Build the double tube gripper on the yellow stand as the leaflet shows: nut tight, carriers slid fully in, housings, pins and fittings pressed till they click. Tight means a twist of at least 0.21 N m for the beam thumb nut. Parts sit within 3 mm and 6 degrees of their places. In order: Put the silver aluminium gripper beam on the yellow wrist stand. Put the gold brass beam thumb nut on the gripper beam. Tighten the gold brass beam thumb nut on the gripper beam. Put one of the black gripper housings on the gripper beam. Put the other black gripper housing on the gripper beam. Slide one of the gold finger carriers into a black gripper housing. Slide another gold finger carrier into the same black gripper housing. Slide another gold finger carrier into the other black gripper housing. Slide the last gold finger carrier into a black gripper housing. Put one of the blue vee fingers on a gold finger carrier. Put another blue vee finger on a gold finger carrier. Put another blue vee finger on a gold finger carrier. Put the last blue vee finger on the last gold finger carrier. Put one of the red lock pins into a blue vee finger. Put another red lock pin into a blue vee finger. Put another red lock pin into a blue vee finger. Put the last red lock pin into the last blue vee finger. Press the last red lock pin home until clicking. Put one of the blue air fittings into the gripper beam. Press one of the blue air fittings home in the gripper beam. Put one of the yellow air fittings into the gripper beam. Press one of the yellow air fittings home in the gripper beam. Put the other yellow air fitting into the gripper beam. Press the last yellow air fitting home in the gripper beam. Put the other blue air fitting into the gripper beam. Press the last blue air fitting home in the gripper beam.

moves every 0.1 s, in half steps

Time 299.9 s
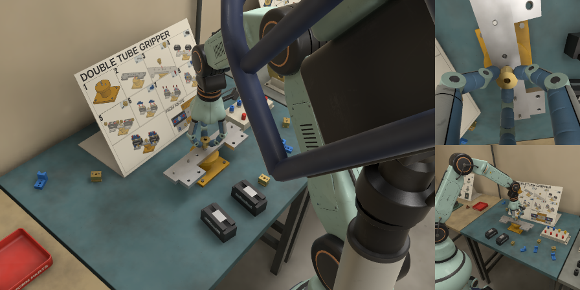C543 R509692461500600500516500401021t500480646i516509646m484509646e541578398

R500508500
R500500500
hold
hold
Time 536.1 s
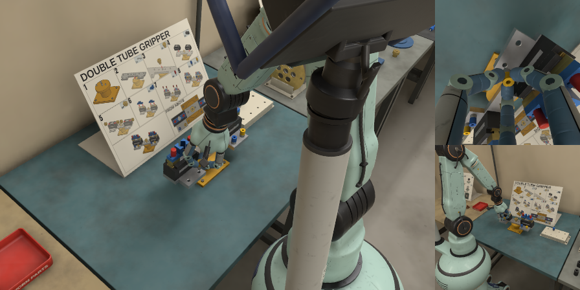C543 R506691439483598514423478560009t500487646i511505646m489506646e550559394

R500502500497498499500
R498506501494498496500
R496508501492498494500
R498510501i486494492m513494494
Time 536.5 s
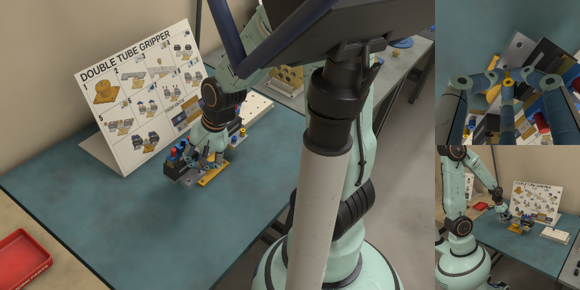C543 R506693439486598510422482560009t500487646i511505646m489506646e549559396

R500510500
R502510499
R500510500
R498510501i486493492m514493492
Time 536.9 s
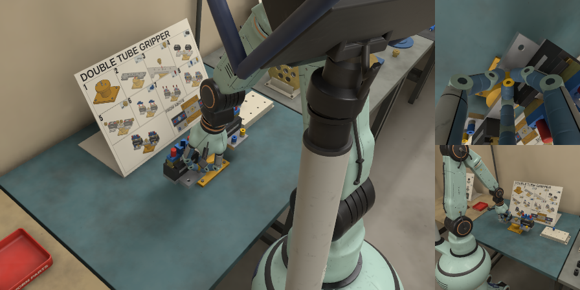C543 R506694439486599509422483560009t500488646i511506646m489506647e547560398

R500510500
hold
R500504500
R500504500
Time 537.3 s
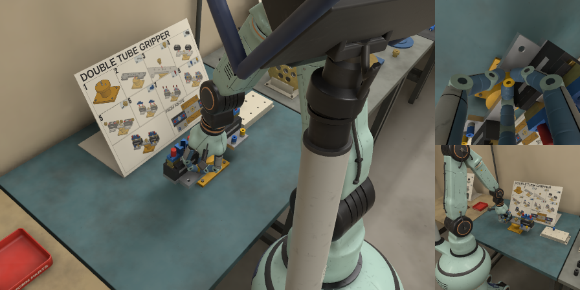C543 R506696439486599509422483560009t500488646i511506646m489506646e546560399

R500500500
hold
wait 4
Rt500508496i486494492m513493493
Rt500504498i493497497m506497497
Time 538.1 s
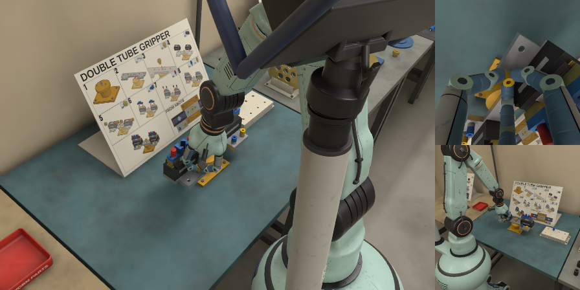C543 R506696439486599509422483560009t500488646i511506646m489506646e546560398

R500500500t500499500i501500500m500501500
R500498500t500498500i502501500m498501500
hold
R500496500t500499500
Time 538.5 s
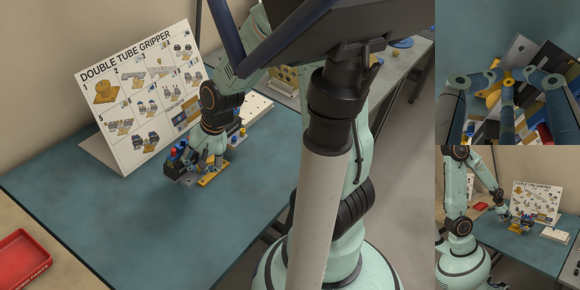C543 R506695439486599509422483560014t500486646i513507646m487507647e546560398

R500492500t500498500i502501500m498501500
R500488500502500499500t500498500
R500488500i502501500m498502500
R500490500t500498500i501501500m498501500
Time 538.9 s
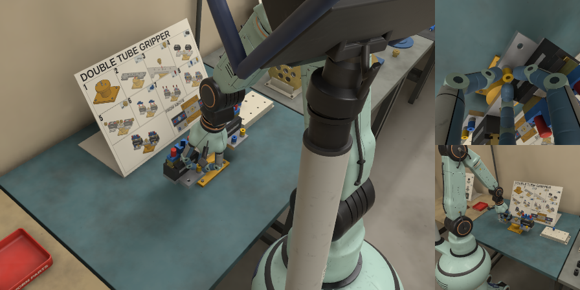C543 R506693439486598510422483560018t500484646i515508646m485509647e548560396

R499490503i501501500
R499490503
R500490500t500500501i499500500m501500500
R500492500t500503501i496498500m504498500
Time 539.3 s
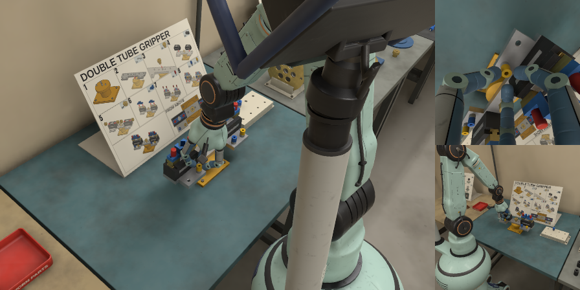C543 R506691439486598510422483560019t500482646i515509646m485509647e549559395

Rt500504500
R500502500t500505500i496498500m504497500
R500504500t500505500i496498500m504497500
Rt500505500i496498500m504497500
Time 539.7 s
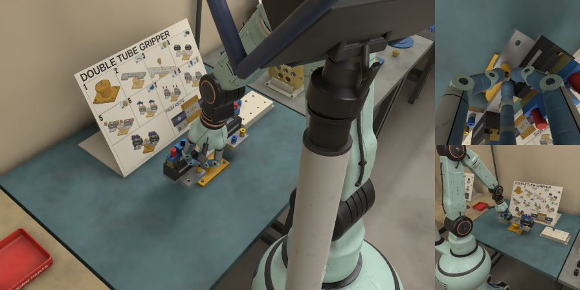C543 R506691439486599510422483560010t500488647i511507647m489506647e549559395

R500502500t500505500i496498500m505498500
R500504500t500505500i496497500m505498500
Rt500505500i496497500m505498500
R500504500i495497500m504497500
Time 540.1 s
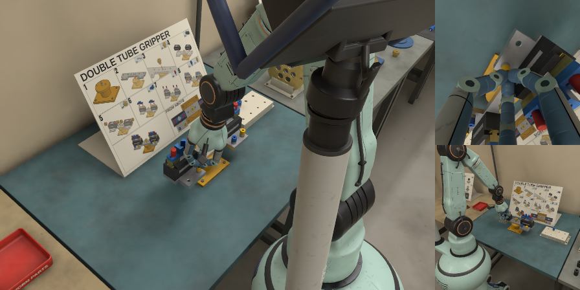C543 R506691439486599510422483560000t500493647i508504648m493504648e549559395

R500508500t500503498i495497497m505497497
R498512501t500507496i491495494m510494493
R498516501t500505496i493496494m508495494
R499518503t500505497i492495495
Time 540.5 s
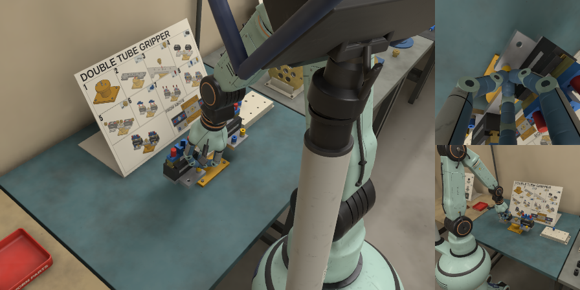C543 R506692439486598510422483560000t500494646i508506647m494505647e549559396

R499522503t500506497i491494494m509494494
R499500503i490493494m510493493
Rt500507497i489492493m511492493
Rt500509495i488492492m512492492
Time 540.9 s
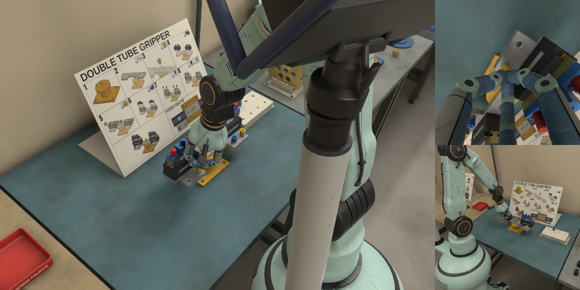C543 R506692439486599510422483560000t500493646i506503646m494503646e549559396

R498502501t500510495i488493493m513493492
Rt500511494i487493492m513492491
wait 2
R498496501t500509495i490494493m511494493
R498488501t500503498i496498497m505497497
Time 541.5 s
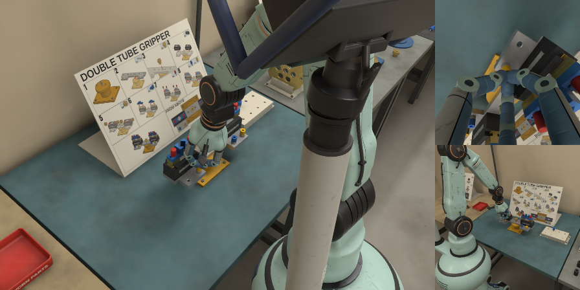C543 R506692439486599510422483560000t500493646i506503646m494503646e549559395

R499464504t500489500i509505500m491505500
R502438506t500487501i511506501m489506501
R508414518t500489501m490506501
R514400537
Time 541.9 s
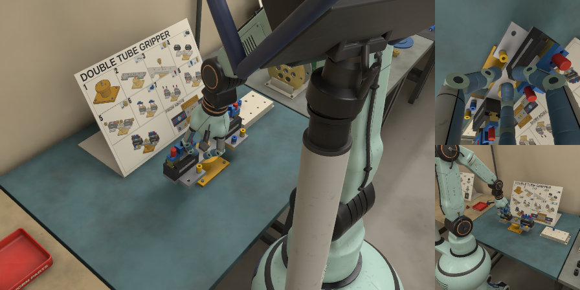C543 R506682440486598510422483560016t500483647i514508646m487507646e556557388

R523406564501500502500
R530428587i501501500
R536456606503500501500
R541482615
